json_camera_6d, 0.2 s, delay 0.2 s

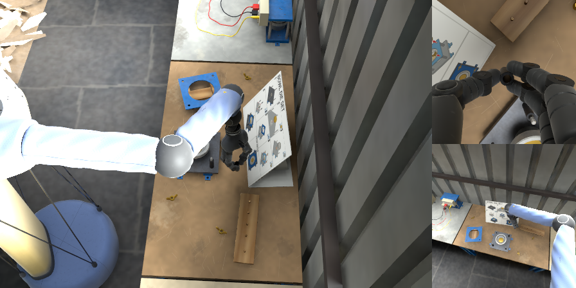R 88 77 1923, 12 69 72, -86 44 -27, 7, tips 0 -15 176, 15 13 178, -15 15 178. Base. Camera 1811, -1 -54 -84
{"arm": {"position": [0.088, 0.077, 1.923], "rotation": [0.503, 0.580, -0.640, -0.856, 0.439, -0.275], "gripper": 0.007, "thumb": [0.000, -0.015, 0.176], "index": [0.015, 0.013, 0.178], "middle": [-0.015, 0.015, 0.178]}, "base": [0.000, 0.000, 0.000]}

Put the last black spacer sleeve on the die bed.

{"arm": {"position": [0.044, -0.013, 1.957], "rotation": [0.148, 0.701, -0.697, -0.989, 0.114, -0.095], "gripper": 0.000, "thumb": [0.000, -0.007, 0.173], "index": [0.015, 0.006, 0.176], "middle": [-0.015, 0.009, 0.176]}, "base": [0.000, 0.000, 0.000]}
